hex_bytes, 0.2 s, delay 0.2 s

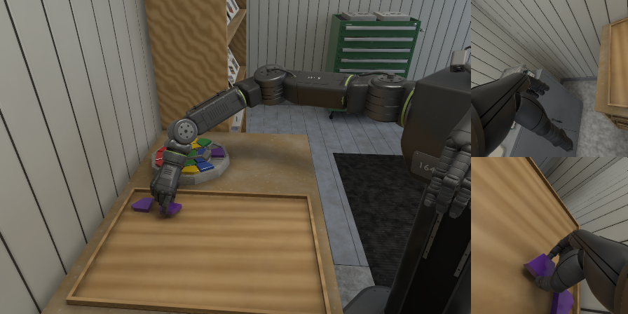R -186 551 681, -18 98 4, -22 0 -98, 21, tips 13 16 104, 12 61 105, 5 37 55, -8 33 51, -18 33 46. L 274 246 341, 0 100 0, 77 0 64, 81, tips 13 10 103, 18 -89 104, 3 -90 105, -11 -90 102, -24 -88 86. Base. Camera 586, -1 51 86, 100 1 0

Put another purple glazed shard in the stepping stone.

81164678D8507E0AE8ECB80080080080080080080080D7F380080D7F17FE80A7EB800800800800800800000800800800800800800800800800800800800800800800800800800
